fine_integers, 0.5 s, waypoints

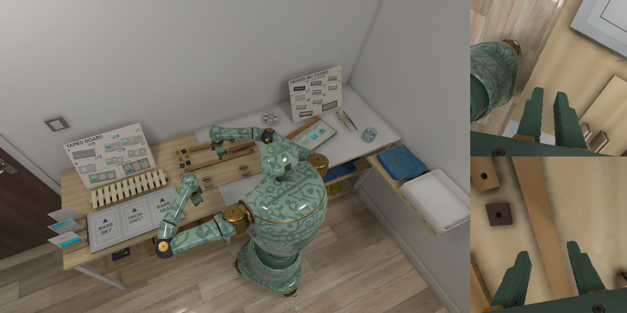R 571 40 77, -1 0 -100, -96 27 1, 42. L 342 328 147, 0 0 -100, 100 2 0, 14. Base. Camera -263 477 1382, 48 -32 -82, -57 -82 -1
57135,4017,7710,18938,-24961,-76,4174,34228,32813,14676,-21951,-22463,-78,1388,0,0,0

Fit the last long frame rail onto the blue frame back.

57404,3925,2065,19035,-24886,-86,4174,34241,32821,14650,-21948,-22465,-77,1388,0,2,1
